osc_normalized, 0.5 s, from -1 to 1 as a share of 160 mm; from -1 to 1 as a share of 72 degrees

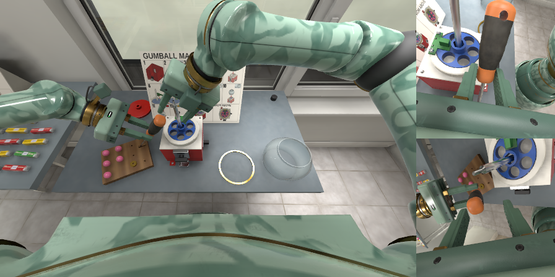R 393 84 285, 3 56 -83, -2 -83 -56, 54. L 389 179 198, -3 -80 -60, -100 4 -1, 26. Base. Head 0 60. Camera 157 0 558, 50 0 -86, -1 -100 0

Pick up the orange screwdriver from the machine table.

[-0.040, 0.116, 0.004, 0.023, 0.001, 0.017, 0.01, -0.006, -0.004, 0.005, 0.001, 0.004, 0.008, 1.00, 0.000, 0.000, 0.000, 0.000, 0.000]
